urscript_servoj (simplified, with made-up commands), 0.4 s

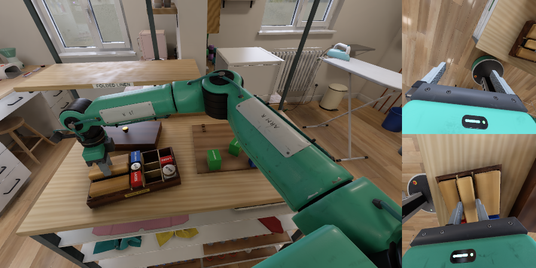R joints 98 0 -101 75 -78 81 -12, 593 120 92, -1 2 -100, 100 -8 -1, 32. L joints 139 68 -123 103 109 -99 32, 513 439 267, 0 0 -100, 0 -100 0, 110. Torso joints 618. Base. Head -23 39. Camera 135 -30 540, 71 -30 -63, -38 -92 0
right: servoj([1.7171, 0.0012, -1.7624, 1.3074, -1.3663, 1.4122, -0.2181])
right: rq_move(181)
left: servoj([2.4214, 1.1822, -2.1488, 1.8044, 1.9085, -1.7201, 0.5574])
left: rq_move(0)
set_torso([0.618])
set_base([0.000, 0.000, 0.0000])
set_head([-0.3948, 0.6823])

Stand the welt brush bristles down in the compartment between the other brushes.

right: servoj([1.7045, -0.0014, -1.7708, 1.3072, -1.3768, 1.4009, -0.2157])
right: rq_move(200)
set_base([0.000, 0.000, -0.0002])
